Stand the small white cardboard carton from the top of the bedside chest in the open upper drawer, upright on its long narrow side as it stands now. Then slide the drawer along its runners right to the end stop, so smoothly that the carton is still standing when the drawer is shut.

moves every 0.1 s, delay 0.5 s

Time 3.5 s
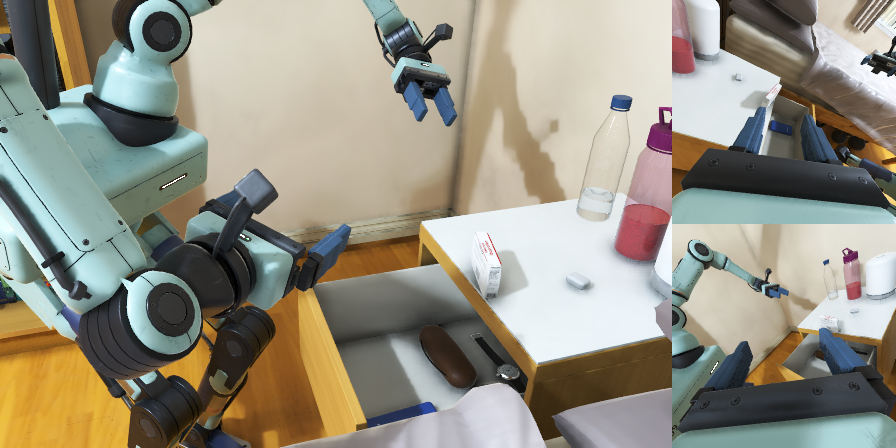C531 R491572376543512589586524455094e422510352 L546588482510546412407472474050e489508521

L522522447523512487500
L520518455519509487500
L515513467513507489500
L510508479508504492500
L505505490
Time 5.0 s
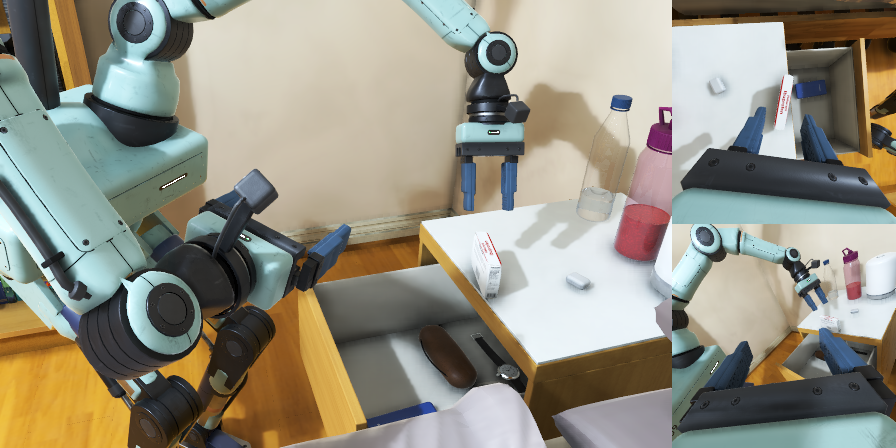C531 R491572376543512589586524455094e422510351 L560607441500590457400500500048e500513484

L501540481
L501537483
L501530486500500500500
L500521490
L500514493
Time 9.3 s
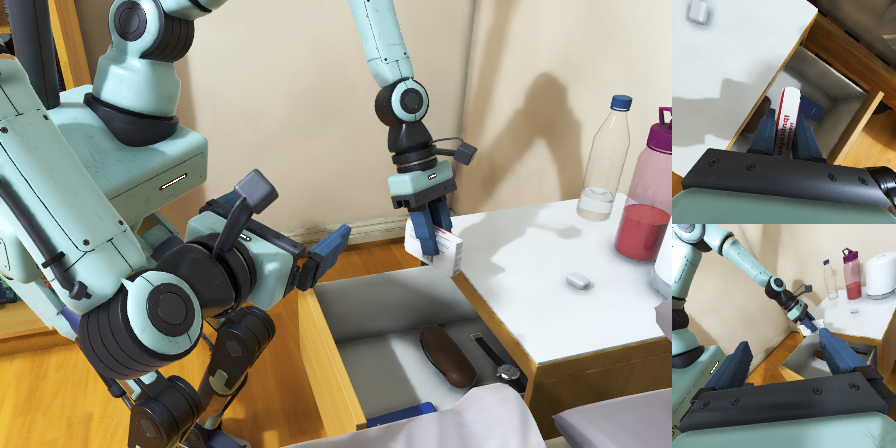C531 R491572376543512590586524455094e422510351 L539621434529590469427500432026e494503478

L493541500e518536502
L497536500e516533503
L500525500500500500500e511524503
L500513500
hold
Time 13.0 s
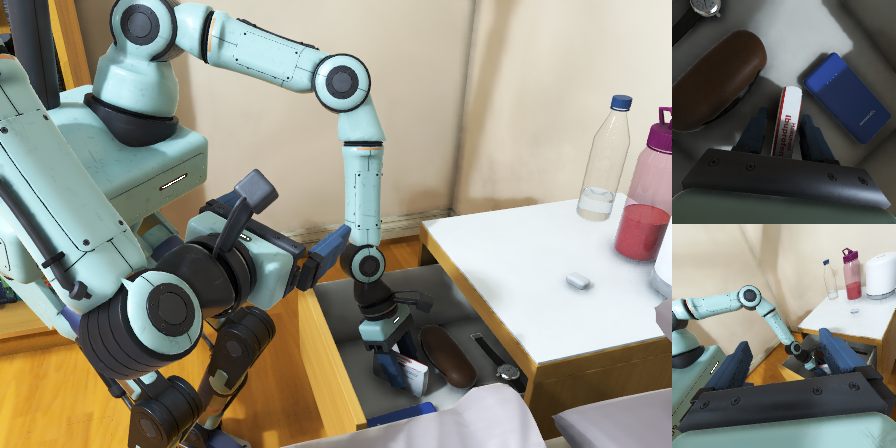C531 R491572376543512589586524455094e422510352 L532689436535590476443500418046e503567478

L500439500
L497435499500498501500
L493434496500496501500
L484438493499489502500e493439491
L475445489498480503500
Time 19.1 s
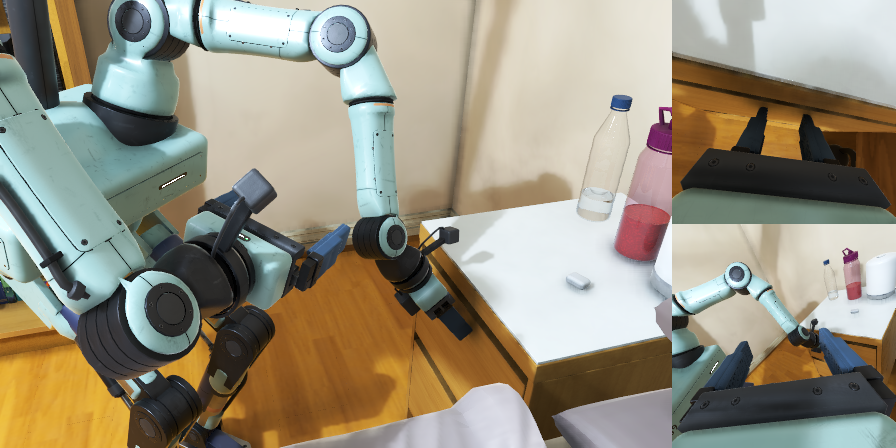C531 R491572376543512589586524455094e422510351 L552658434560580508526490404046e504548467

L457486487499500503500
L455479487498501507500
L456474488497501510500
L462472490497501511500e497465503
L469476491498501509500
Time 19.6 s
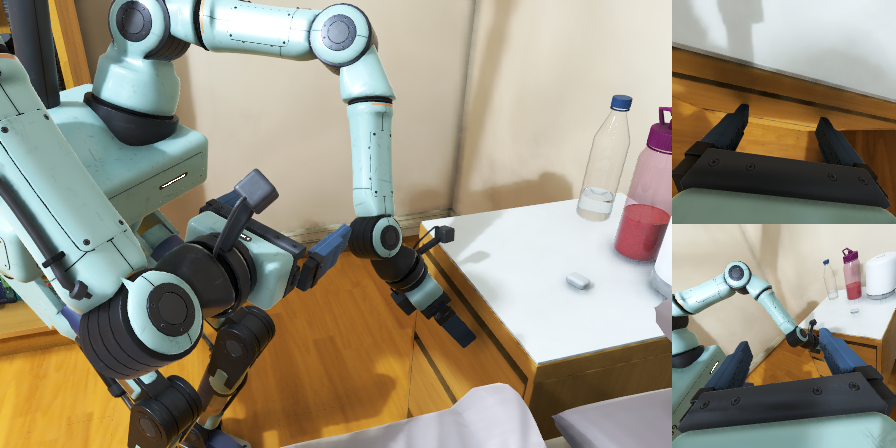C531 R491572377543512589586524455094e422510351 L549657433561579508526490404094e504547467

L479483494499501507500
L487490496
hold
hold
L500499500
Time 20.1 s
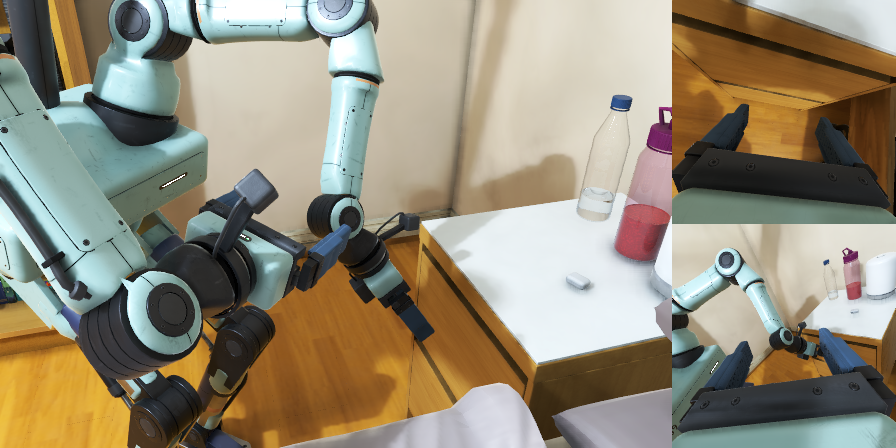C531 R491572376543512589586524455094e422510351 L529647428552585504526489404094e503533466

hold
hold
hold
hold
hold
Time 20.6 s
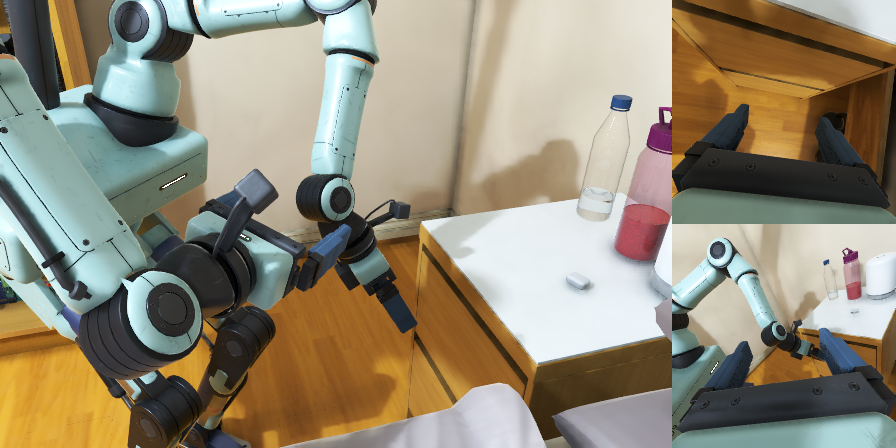C531 R491572376543512590586524455094e422510352 L525644426548588504526490404094e502530467

hold
hold
hold
hold
hold
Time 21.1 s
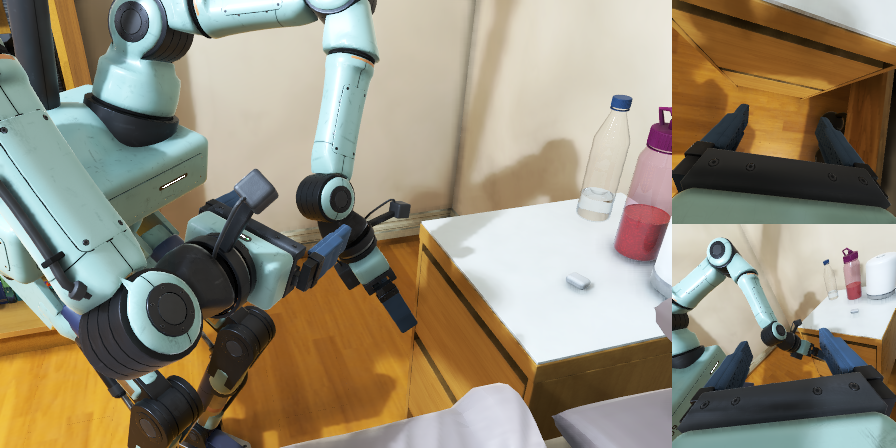C531 R491572376543512589586524455094e422510352 L525643426548588504526490404094e502530467

hold
hold
hold
hold
hold
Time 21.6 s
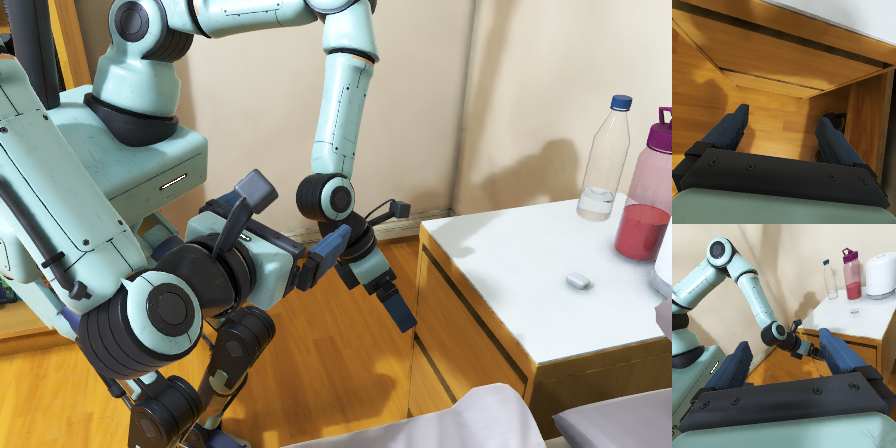C531 R491572376543512589586524455094e422510352 L525643426548588504526490404094e502530467

done
